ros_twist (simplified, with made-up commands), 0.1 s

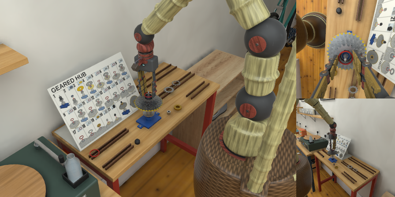R 480 -130 174, -6 0 -100, 99 -11 -6, 39. Base. Camera 55 821 919, 33 -73 -60, -91 -41 -1

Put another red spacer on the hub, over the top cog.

twist: {linear: {x: 0.013, y: -0.006, z: -0.024}, angular: {x: 0.00, y: 0.00, z: 0.00}}
gripper: {position: 0.029}
cmd_vel: {linear: {x: 0.000, y: 0.000}, angular: {z: 0.00}}
